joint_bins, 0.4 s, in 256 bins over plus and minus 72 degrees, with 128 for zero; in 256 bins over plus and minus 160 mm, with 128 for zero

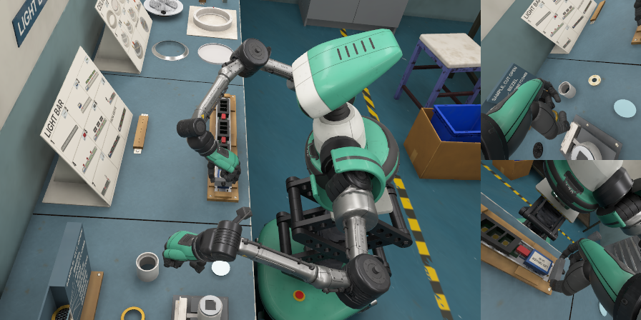R joints 135 -2 -112 72 -24 92 61, 430 97 845, -1 7 -100, -100 0 1, 30, tips 15 15 124, 15 77 125, 6 45 62, -10 42 56, -22 42 51. L joints 129 89 -87 95 109 -79 -27, 523 443 920, -1 0 -100, -83 56 1, 11, tips 17 -29 106, 18 -65 108, 7 -44 74, -10 -40 66, -21 -39 59. Torso joints 92. Base. Camera 518 1042 1852, -10 -71 -69, -99 2 12

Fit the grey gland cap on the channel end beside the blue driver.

127 128 128 128 128 127 128 39 128 128 128 128 128 128 128 128 128 128 128 128 128 128 128 128 128 128 128 128 128 128 27 128 128 128 128 128 128 128 128 128 128 128 128 128 128 128 128 128 128 128
